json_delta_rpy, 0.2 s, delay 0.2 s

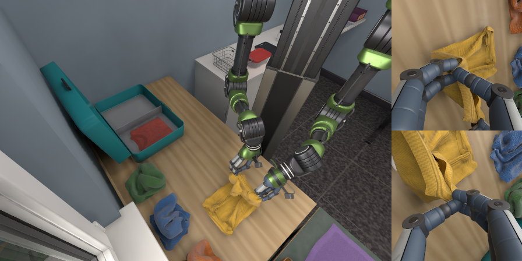R 439 -59 156, 46 -20 -87, 57 -68 46, 0, tips 0 0 139, 12 2 143, -12 7 145. L 494 70 157, 29 -13 -95, 62 -72 29, 0, tips 0 3 139, 12 -7 144, -12 -5 144. Base. Camera 909 -42 942, -58 -27 -77, -46 89 3

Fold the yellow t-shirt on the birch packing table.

{"right": {"position": {"x": 21.2, "y": -10.3, "z": -12.0}, "rotation": {"roll": 1.5, "pitch": 3.0, "yaw": -0.1}}, "left": {"position": {"x": 21.3, "y": -10.1, "z": -11.9}, "rotation": {"roll": 0.8, "pitch": 2.4, "yaw": 0.7}}}
